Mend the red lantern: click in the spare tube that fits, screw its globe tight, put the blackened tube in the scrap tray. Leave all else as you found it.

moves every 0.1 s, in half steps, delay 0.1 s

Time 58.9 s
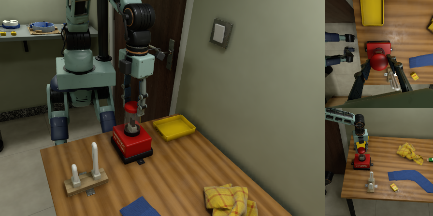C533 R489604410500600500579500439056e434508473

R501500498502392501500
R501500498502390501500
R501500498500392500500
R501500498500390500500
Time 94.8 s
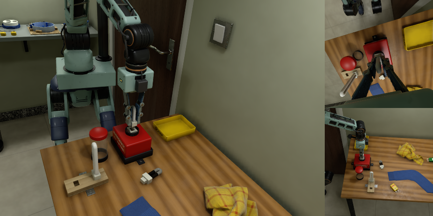C533 R489617409500600500585500553019e433511467

R500502497
R501506496
R500510497
R500510500
R500510500
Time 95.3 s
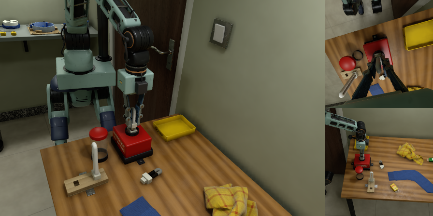C533 R489618409500600500585500553019e433512466

R500510500
R500510500
R500510500
R500510500
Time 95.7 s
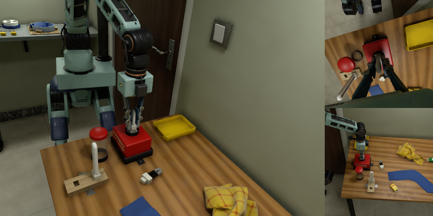C533 R489621409500600500585500553019e434512466

R500510500
R500510500
R500514500
R500518500
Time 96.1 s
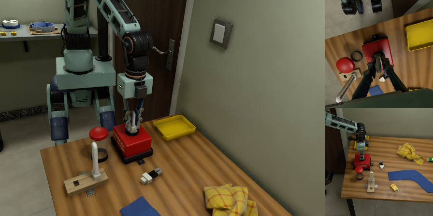C533 R489622409500600500585500553019e434513465

R500524500
R500528500
R500532500
R500536500
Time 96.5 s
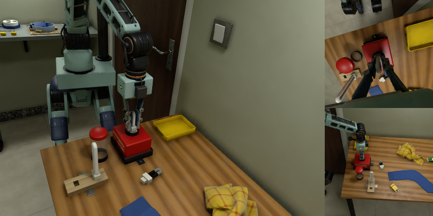C533 R489622409500600500585500553019e434513465

R500540500
R503504497
R501504498
hold
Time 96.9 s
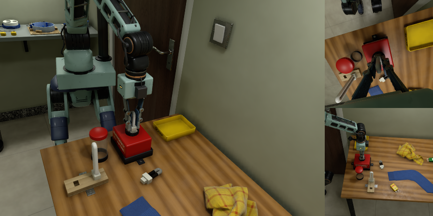C533 R489622409500600500585500553019e434513465

hold
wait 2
R500500500
R500498500
hold
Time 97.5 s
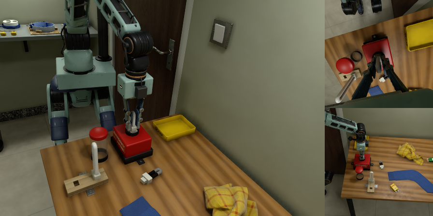C533 R489622409500600500585500553019e434513465

hold
R500498500500500500540
R500498500500500500540
R500498500500498500540
R500500500500498500540
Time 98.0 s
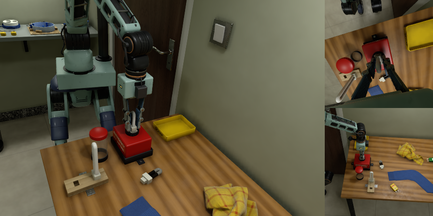C533 R489622409500600500585500553029e434512465

R498500499500500500534
hold
R500500500
hold
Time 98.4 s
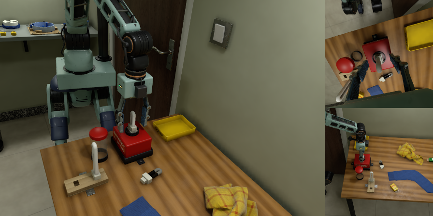C533 R489622409500600500585500553076e434512465

R500488500
R500466500
R500438500500486500500
R500418500500464500500
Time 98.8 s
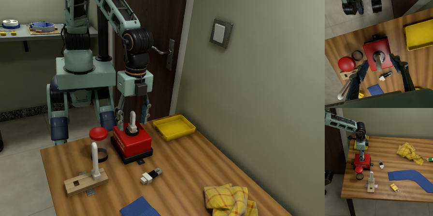C533 R489618409500600500585500553076e433511467

R491416495502440501500
R476430488502420501500
R454458476502412501500
R431490464501410498500
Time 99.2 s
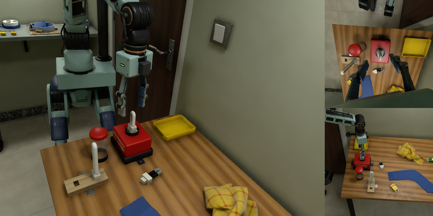C533 R487601408500600500556500583076e429508470

R417514458501412498500
R413522457502414501500
R429530466500426500500
R448546474500446500500
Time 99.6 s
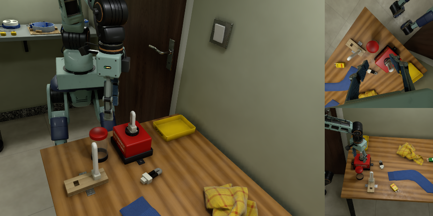C533 R470602399500600500494500600076e419508467

R471550485499470502500
R490542494499486502500
R496526499
R497512500500500500500
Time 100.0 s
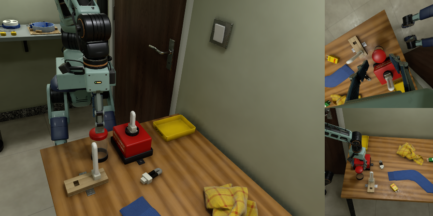C533 R462612395500600500466500594076e416511463

R500504500
hold
hold
hold
R500516500500500500492
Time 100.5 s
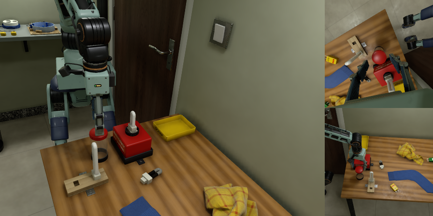C533 R462613395500600500466500594076e416511463

R503532500
R503540500
R503540500
R500534500
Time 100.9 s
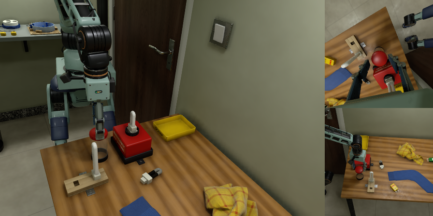C533 R463619395500600500466500594068e416513461

R500524500
R500512500
hold
hold
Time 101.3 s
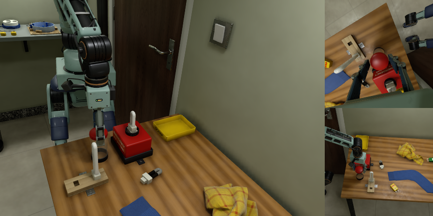C533 R463624395500600500466500594068e417514458

hold
R500498500500500500460
R500500500500500500460
R500500500500500500460
R500500500500500500460
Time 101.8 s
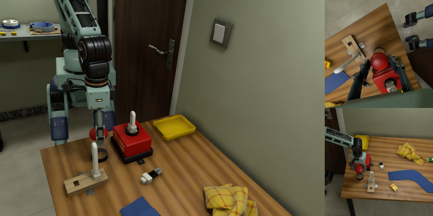C533 R463624395500600500466500594058e417514459

R500500500500500500490
R500500500500500500490
R500488500500500500490
R500466500500498500500e491492508
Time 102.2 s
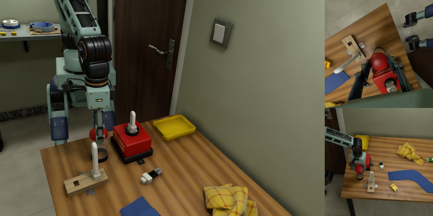C533 R463624395500600500466500594056e417514459

R500442500500484500500
R498420499500464500500
R502406501500448500500
R506402502502440501500
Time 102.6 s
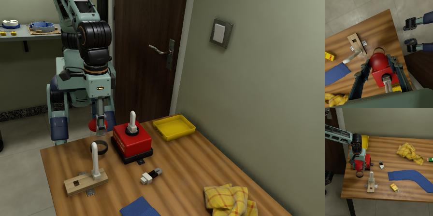C533 R462612395500600500454500589056e414511462

R515404507502436501500
R529408515500434500500
R547418525500432500500
R563432534502432501500
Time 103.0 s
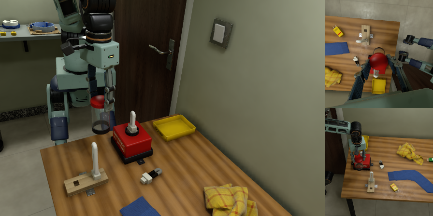C533 R466591397500600499418500557056e413508466

R575446538502436501500
R580454542501438498500
R571484537501434498500
R552530526501426498500
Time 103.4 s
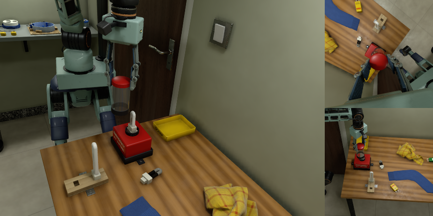C533 R481578405499600500401499511056e418509466

R528566514501434498500
R512576505500450497500
R503566503498470499500
R500552500500488500500
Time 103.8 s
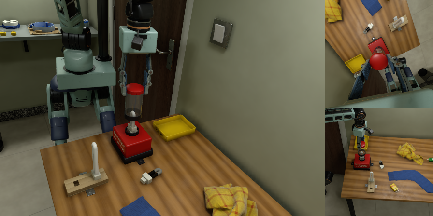C533 R489589409500600500407500464056e419512462

R500538500
R500528500
R499518502
hold
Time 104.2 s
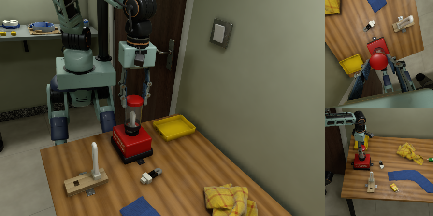C533 R489599409500600500409500459056e418513459

R498500499
hold
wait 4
R502504501
R500508503
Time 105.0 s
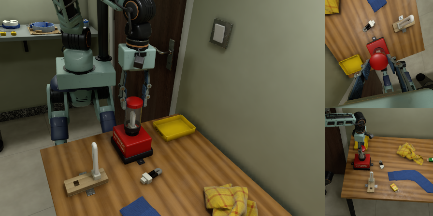C533 R489599409500600500409500459056e418513459

R500512503
R500512500
R500512500500510500500
R500510500500526500500e500502500
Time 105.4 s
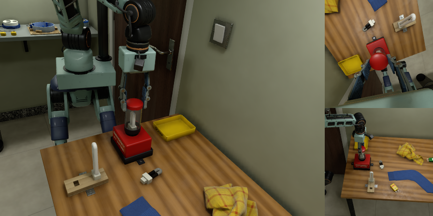C533 R489602410500600500409500459056e418514459

R500506500498546499500e502498504
R501506498499564502500
R503504500499584502500
R503506500499598502500
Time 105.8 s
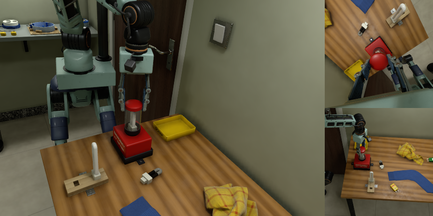C533 R489602410501600500400501490056e419513460

R501506498499604502500
R501506498499606502500
R501506498499606502500
R501506498500608503500
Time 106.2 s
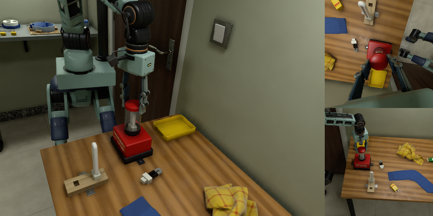C533 R489603410501600500421501561056e423511464

R501506498500610503500
R501506498500608503500
R501506498502610501500
R501506498500606500500
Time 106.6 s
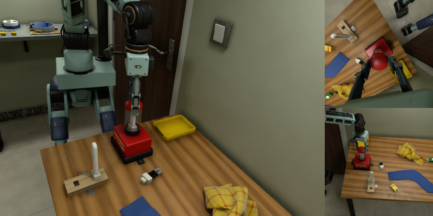C533 R489603410500600500491500600056e427509468

R501506498500608500500
R500506497500606500500
R501506498500608500500
R501506498500608500500
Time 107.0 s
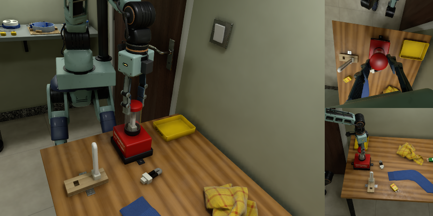C533 R489603409500600500565500576056e431508471

R500506500500610500500
R500506500500608500500
R501506498500608500500
R501506498500608500500
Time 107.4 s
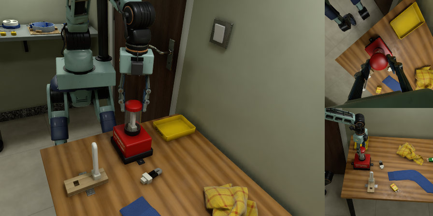C533 R489603409500600500600500506056e434508474

R501506498500608500500
R501506498500610500500e510500506
R501506498500608500500
R501506498499606502500
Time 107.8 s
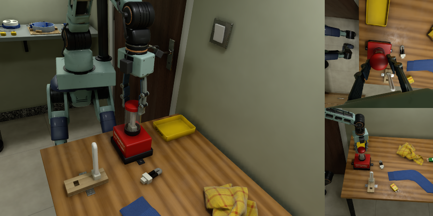C533 R489603409500600500573500432056e437508476

R501506498499608502500
R501506498500610500500
R501506498500608500500
R501506498499606502500
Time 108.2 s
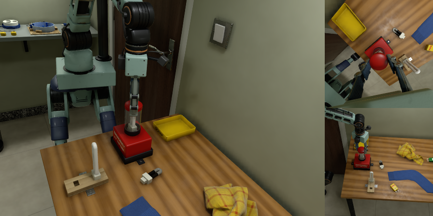C533 R488603409500600500502500400056e440507478

R501506498500592500500
R501506498500572500500
R503506497499542502500
hold
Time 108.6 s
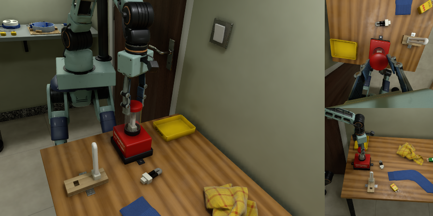C533 R488603410501600500439500421056e443508480

hold
hold
R501500498500500500500
hold
hold
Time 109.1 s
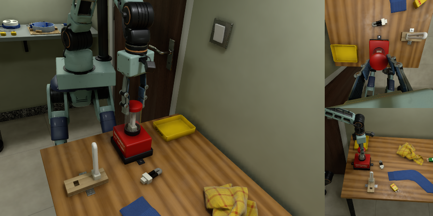C533 R488603410501600500434500425056e443508480

hold
R500500500
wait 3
R500500500500500500510
hold
hold
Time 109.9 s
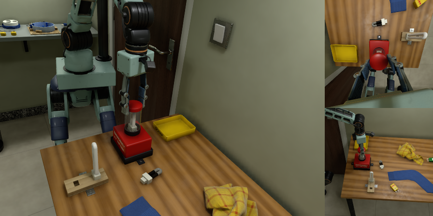C533 R489603410501600500434500425063e443507480

hold
R500500500500494500500
R501502498500468500500
R501504498500438500500
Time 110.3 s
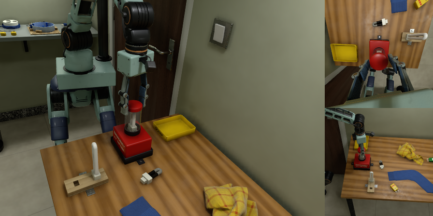C533 R489603410501600500438500422066e443507480

R501502498500414500500
R500500500500400500500
R500498500500394500500
R500498500500392500500
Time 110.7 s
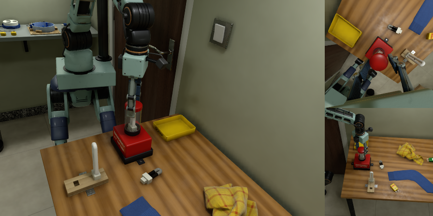C533 R489603409500600500500500400066e441507479

R500498500500392500500
R500500500502390501500
R500500500502392501500
R501502498501390498500
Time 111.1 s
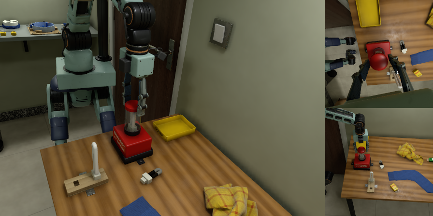C533 R489603409499600500573500432066e438508476

R500500500501394498500
R498500499500394500500
R500500500500392500500
R500500500500392500500
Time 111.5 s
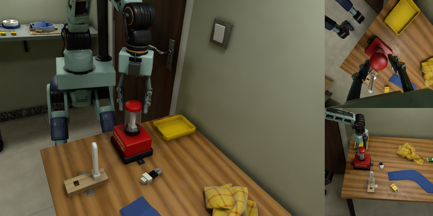C533 R489603409500600500600500506066e435508474

R500500500502392501500
R500500500502392501500
R500500500501390498500
R499500502501392498500e477504483
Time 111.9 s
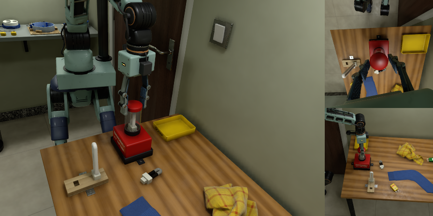C533 R489603409499600500563500578066e432508472

R500500500500392500500
R500502500500392500500
R500500500500392500500
R500500500500392500500
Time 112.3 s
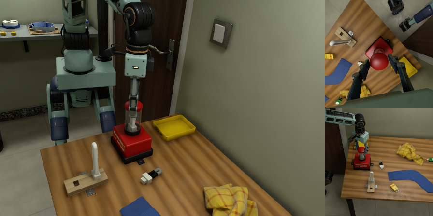C533 R489603409500600500486500599066e428509468

R501500498500394500500
R500500500502392501500
R500500500502392501500
R500500500500394500500
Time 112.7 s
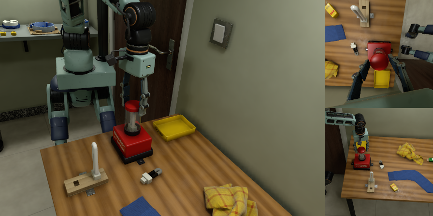C533 R489603409499600500418500558066e425510465

R500500500501390498500
R500500500501394498500
R500502500500410500500
R500500500500430500500
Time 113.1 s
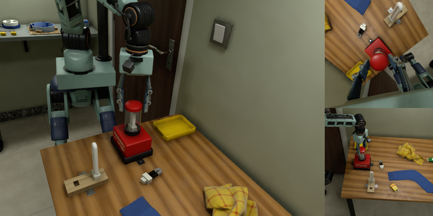C533 R489603409500600500402500482066e421512461

R500500500500460500500
hold
hold
hold
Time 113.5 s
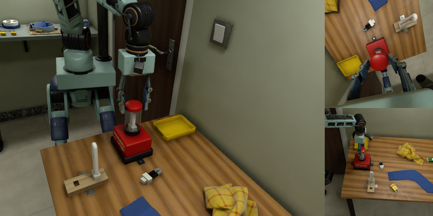C533 R489603409500600500409500458066e419514460

R500500500500502500460
R500500500500500500460
R500500500500500500460
R500500500500500500460
R500500500500500500490
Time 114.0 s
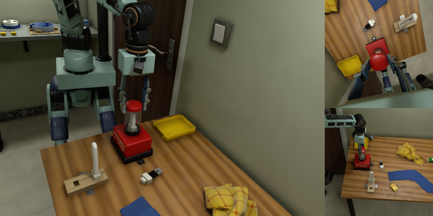C533 R489603409500600500409500459057e419513460

R500500500500500500490
R500500500500508500490
R500500500500532500500
R500500500500562500500
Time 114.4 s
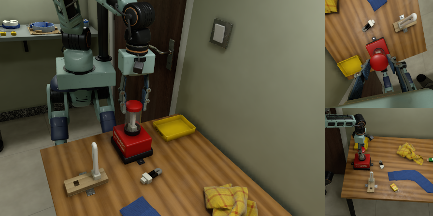C533 R489603409500600500408500460056e419513460

R500500500500586500500
R500500500500600500500e515492513
R502500501500606500500
R502500501500608500500
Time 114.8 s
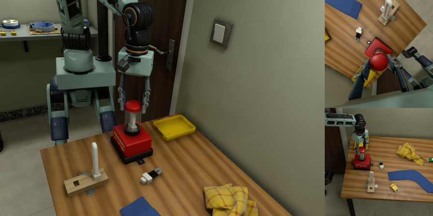C533 R489603409500600500402500519056e422512463

R502500501500608500500
R503500500499608502500
R503500500499610502500
R503500500499610502500
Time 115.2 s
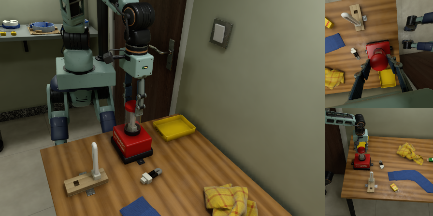C533 R488603409500600500447500585056e426510466

R503500500500608500500
R504500498498606499500
R504500498497608500500
R504500498499610502500
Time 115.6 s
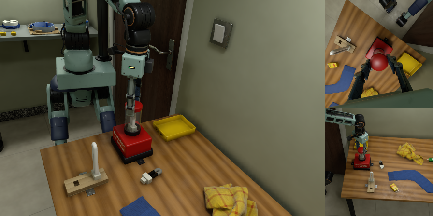C533 R488603410500600500526500597056e430509470

R503500497499610502500
R503500497499610502500
R503500497497606500500
R503500497497606503500
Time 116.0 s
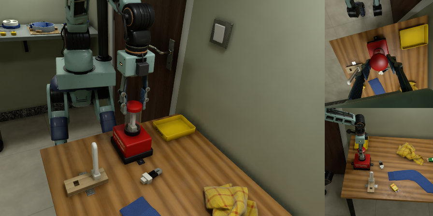C533 R488604410500600501589499546056e433508472

R503500497497608503500
R500502497497608503500
R500502497497608503500
R500500497500610503500
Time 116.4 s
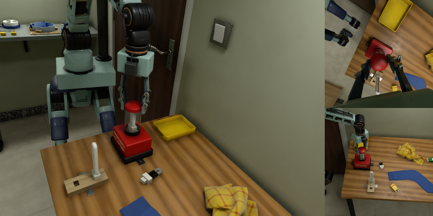C533 R489604410501600501595499468056e436508475

R500500497500610503500e512502505
R500502497500608503500
R498502499500608503500
R498502499500608503500
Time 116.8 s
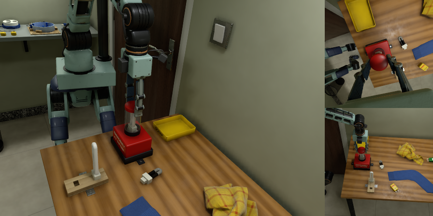C533 R489604409501600500540499408056e439507477

R498502499500608503500
R498500499502604501500
R498500499502590501500
R498500499502570501500
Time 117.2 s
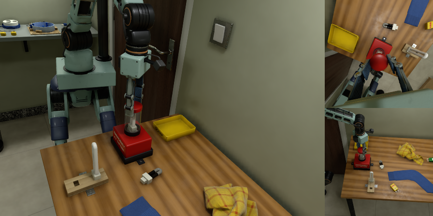C533 R489604409501600499461500408056e442508480

R500500500502538501500
hold
hold
R499500502500500500510
